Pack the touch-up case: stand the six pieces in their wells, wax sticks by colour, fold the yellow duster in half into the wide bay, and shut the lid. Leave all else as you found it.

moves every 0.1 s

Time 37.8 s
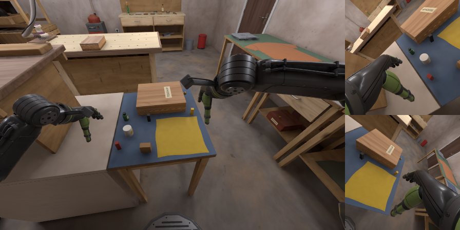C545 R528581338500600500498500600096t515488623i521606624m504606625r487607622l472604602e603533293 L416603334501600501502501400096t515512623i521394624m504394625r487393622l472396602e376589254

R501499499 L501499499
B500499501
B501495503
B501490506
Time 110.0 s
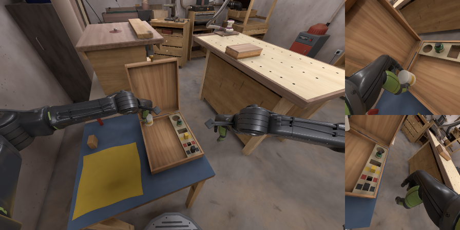C545 R546610330501600499498501600020t515522624i515572626m506543574r490540566l478540559e618559278 L470614362497600510475509404025t515482624i514429625m506455562r490458556l478458552e395562295

L551495524502505500500e544499528
L550497523503506500500e544500524
L548499522503506501500e545503520
L544501521502505501500e544503516
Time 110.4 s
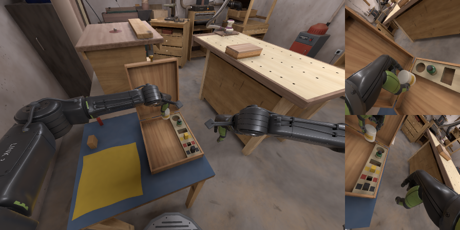C545 R546610330501600499498501600020t515522624i515572626m506543574r490540566l478540559e618559278 L492614372497599512467511406025t515482624i514429625m506455562r490458556l478458552e414562305

L540503519e544504513
L530509514e534508507
L517517507501500499500e522512503
L506516503e510510500
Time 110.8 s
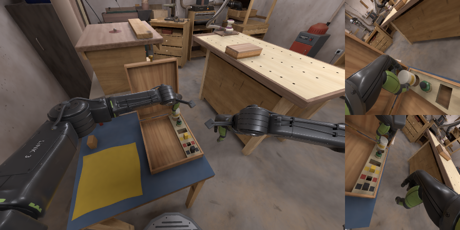C545 R546610330501600499498501600020t515522624i515572626m506543574r490540566l478540559e618559278 L503619377497599513465511407025t515482624i514429625m506455562r490458556l478458552e428565309

Le504504500
Lt499487498r500499499l500500499
L499498499
hold
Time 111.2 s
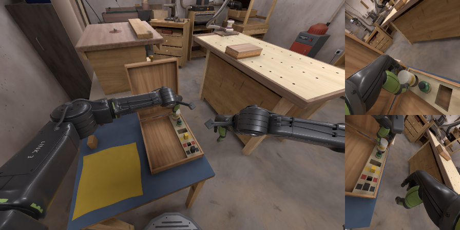C545 R546610330501600499498501600020t515522624i515572626m506543574r490540566l478540559e618559278 L503621378498599513465512407025t514482624i514429625m506455562r490457556l478458551e430566309

L499500499501501500500
L498503498502501500500
L498505498502501499500
L498505499
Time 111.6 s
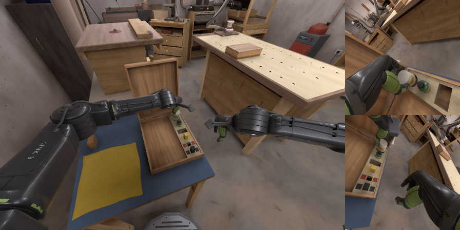C545 R546610330501600499498501600020t515522624i515572626m506543574r490540566l478540559e618559278 L503622378499599516464514408025t513482624i514429625m506455562r490457555l478458551e429567309

L499503499t502487498
L499502498
L500501496
L500500495
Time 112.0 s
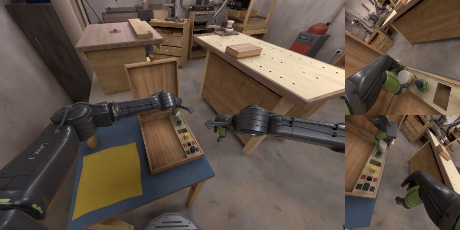C545 R546610330501600499498501600020t515522624i515572626m506543574r490540566l478540559e618559278 L503624377499599516464514408025t514482624i514429625m506455562r490457555l478458551e429568308

L499499496499500500500
L499501499497500500500
L499503501496500500500
L499504502494500499500
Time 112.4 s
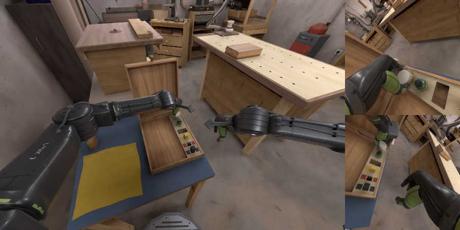C545 R546610330501600499498501600020t515522624i515572626m506543574r490540566l478540559e618559278 L503625377499599511464510407025t514482624i514429625m506455562r490457555l478458551e430568309

L498504503494500499500
L498505503494500499500
L499504502495500499500
L498505502497500499500
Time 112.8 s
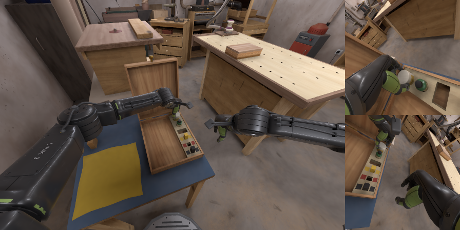C545 R546610330501600499498501600020t515522624i515572626m506543574r490540566l478540559e618559278 L503628378500600502464502407025t514482624i514429625m506455562r490457555l478458551e432569309

L498504501
hold
hold
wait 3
L498499499
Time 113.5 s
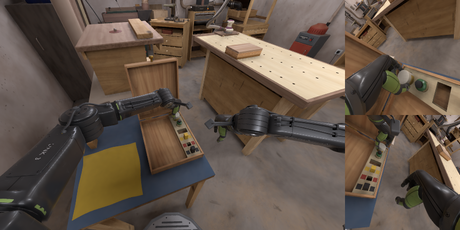C545 R546610330501600499498501600020t515522624i515572626m506543574r490540566l478540559e618559278 L503629379501600502464502407025t514482624i514429625m506455562r490457555l478458551e433570309

hold
hold
hold
L499499498t500494499i501506499
Lt501500500i500501500
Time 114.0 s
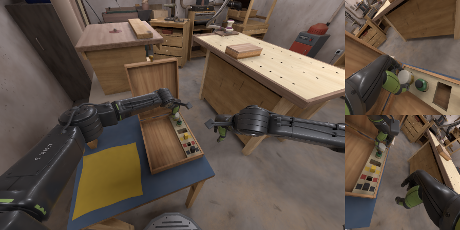C545 R546610330501600499498501600020t515522624i515572626m506543574r490540566l478540559e618559278 L503629379501600502464502407025t514482624i514429625m506455562r490457555l478458551e432570309

Lt500502500i500498500
L499497499t500504500i500496500
L499496499t500509500i500488500m500501503r500501502l500501501
L498493499t500507500m500501506r500502506l501502505
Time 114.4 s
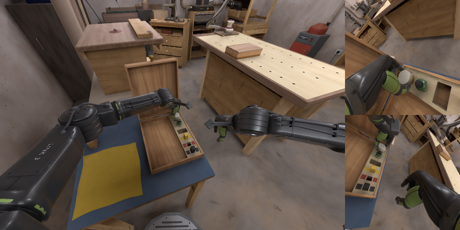C545 R546610330501600499498501600020t515522624i515572626m506543574r490540566l478540559e618559278 L503628379501600502464502407033t515487625i514423625m506455563r490457556l478459551e432570309

L495487498t500503500i500493500r500501504l500501504
L490480495i501499500m500500506r500503504l501502504
L478480489m500500506r500501505l501501504e475487498
L465485482500499500500l501501504
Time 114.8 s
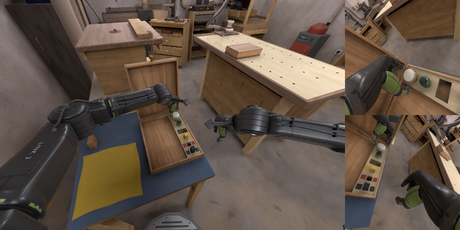C545 R546610330501600499498501600020t515522624i515572626m506543574r490540566l478540559e618559278 L498622377501600503464503407039t515490625i515417626m506456571r490460562l479461556e426566308

L454490478499494500500m500500503l500499503
L450492476499490499500r500500502l500500501
L449494476499488500500l500500501
L449496475499488500500r500500501e459495479
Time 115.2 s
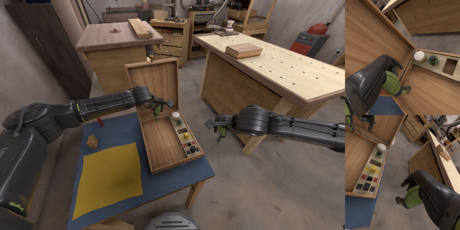C545 R546610330501600499498501600020t515522624i515572626m506543574r490540566l478540559e618559278 L478618367501600502476502403038t515490625i515417626m506456574r490460566l479461559e406564301

L449497475499489500500e460494476
L448498475499490500500e459496471
L447499474499490500500e461497468
L447499475499490500500e464497466
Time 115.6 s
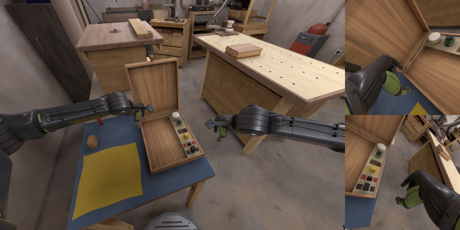C545 R546610330501600499498501600020t515522624i515572626m506543574r490540566l478540559e618559278 L456618357501600502492502400038t515490625i515417626m506456574r490460566l479461560e388562289

L447499476499490500500e468497465
L447499477499490500500e470494463
L447498480499489500500
L446497483500488500500
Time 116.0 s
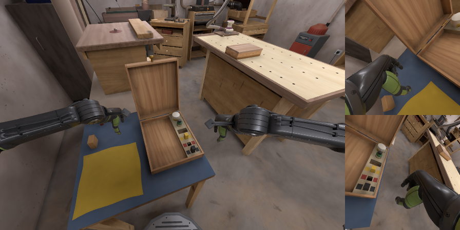C545 R546610330501600499498501600020t515522624i515572626m506543574r490540566l478540559e618559278 L433617347501600501507501400038t515490625i515417626m506456574r490460566l479461560e375560273

L445499486499487501500
L445498492499486501500
L446498504499485500500
L450498516500485500500
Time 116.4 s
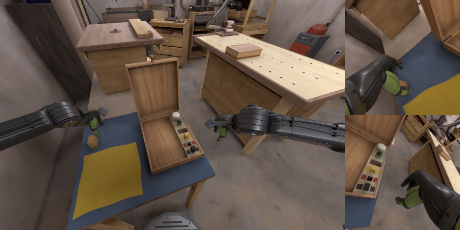C545 R546610330501600499498501600020t515522624i515572626m506543574r490540566l478540559e619559279 L409617345501600500528500404038t515490625i515417626m506456574r490460566l479461560e369558260

L462498532500484500500
L474499545500484501500e516500536
L483501550499483501500
L487503548500484501500
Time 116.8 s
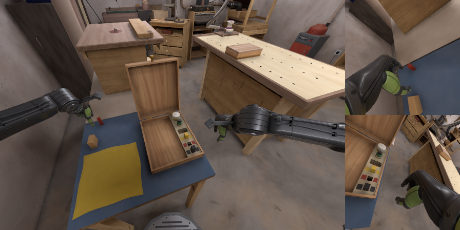C545 R546610330501600499498501600020t515522624i515572626m506543574r490540566l478540559e619559278 L395617362501600499550499413038t515490625i515417626m506456574r490460566l479461560e374559271

L492508535501489500500
L496513521501496501500
L499509509
hold
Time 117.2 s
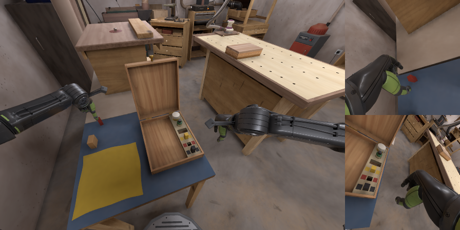C545 R546610330501600499498501600020t515522624i515572626m506543574r490540566l478540559e618559278 L393622373501600499558499419038t515490625i515417626m506456574r490460566l479461560e381561280

hold
L501499499
L501499499500500500500
hold
L501500500t500489500i500511500
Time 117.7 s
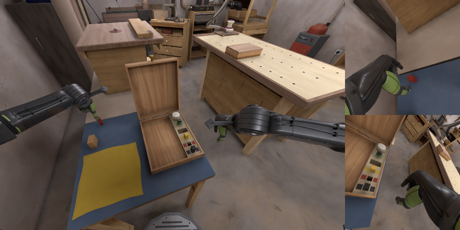C545 R546610330501600499498501600020t515522624i515572626m506543574r490540566l478540559e618559278 L393622373501600499558499419038t515490625i515417626m506456574r490460566l479461560e381561281

L501504500t500497500i500504500
L501507499t500497500i500503500
L501508498t500497500i500504500
L501509499
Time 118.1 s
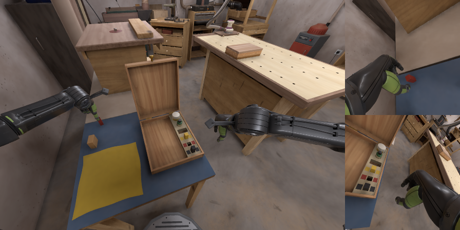C545 R546610330501600499498501600020t515522624i515572626m506543574r490540566l478540559e618559278 L393625373501600499558499419030t515484625i515423626m506456574r490460566l479461560e381563281

L501511499
L501512499i500503500
L501514499t501494499i501507499m500500499r500500499l500500499
L501511499t500498499i500503499m500500501r499500500l501500500
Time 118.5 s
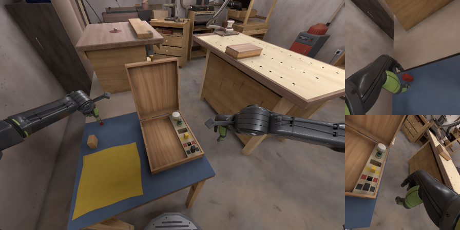C545 R546610330501600499498501600020t515522624i515572626m506543574r490540566l478540559e618559278 L393630373501600499558499419023t515480625i515429626m506456574r490460566l479461560e382565282

Lt500499500i499499500r500500501
Lr500500501
hold
Li500499500
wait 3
